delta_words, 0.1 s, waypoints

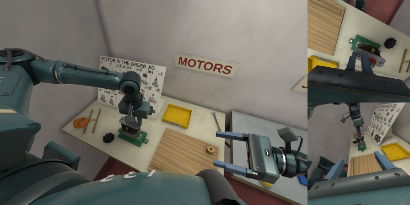R 204 357 166, -87 31 39, 42 0 91, 92. L -74 424 309, -1 100 -1, -97 -1 25, 17. Base. Head 24 44. Camera 556, 0 69 72, 100 0 0

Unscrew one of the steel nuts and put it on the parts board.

R down 1 away 1 tipaway 0 L down 1 cw 54 B500500500 E498496
